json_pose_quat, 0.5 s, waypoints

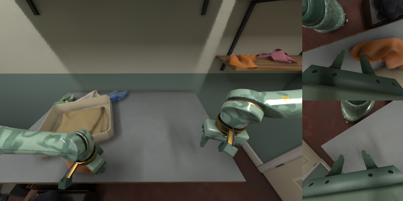R 339 -233 172, 0 -1 -100, 28 96 -1, 55. L 308 235 45, 2 4 -100, 51 86 4, 47. Base. Head 0 40. Camera 154 0 556, 77 0 -64, 0 -100 0
{"right": {"position": [0.339, -0.233, 0.172], "rotation": [0.002, -0.139, -0.990, 0.003], "gripper": 0.055}, "left": {"position": [0.308, 0.235, 0.045], "rotation": [0.007, 0.263, 0.965, 0.021], "gripper": 0.047}, "base": [0.000, 0.000, 0.000], "head": [0.001, 0.698]}

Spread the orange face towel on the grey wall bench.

{"left": {"position": [0.308, 0.234, 0.023], "rotation": [0.008, 0.264, 0.964, 0.021]}}
